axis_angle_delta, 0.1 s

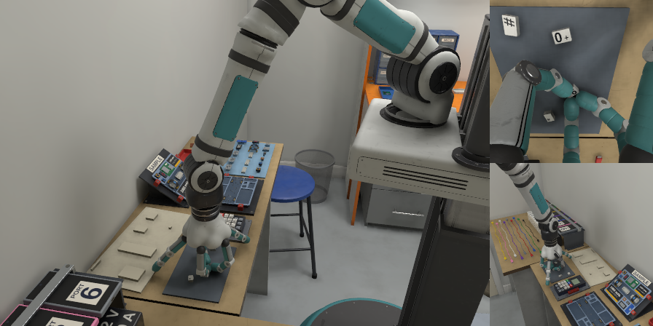R 426 347 9, 0 0 -100, -75 66 0, 9, tips 0 -12 133, 112 -36 130, 8 11 133, -7 10 134, -112 -36 130. Base. Camera 86 924 637, 35 -81 -47, -92 -40 0

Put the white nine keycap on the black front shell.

position: 0.0 0.0 0.3; gripper: 0.0; thumb: 0.0 0.2 -0.2; index: -0.5 0.2 0.5; middle: -0.2 -0.2 -0.3; ring: 0.2 -0.3 -0.3; little: 0.6 0.2 0.5
base: 0.0 0.0 0.0
